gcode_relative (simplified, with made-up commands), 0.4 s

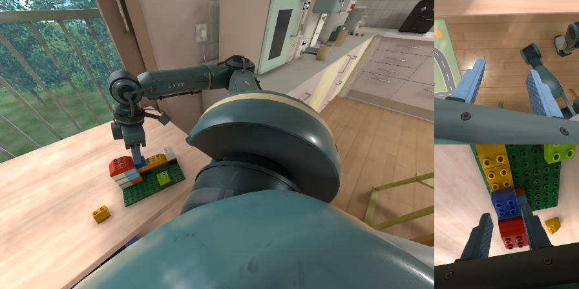R 392 -276 98, 17 19 -97, -76 66 -1, 38. L 392 186 221, 0 0 -100, -66 -75 0, 54. Base. Head -71 45. Camera 56 -77 440, 23 -67 -71, -95 -32 0

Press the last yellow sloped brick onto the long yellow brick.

T1 G91 G1 X5.2 Y43.8 Z34.0 A-2.9 B2.8 C-20.1 S46.3
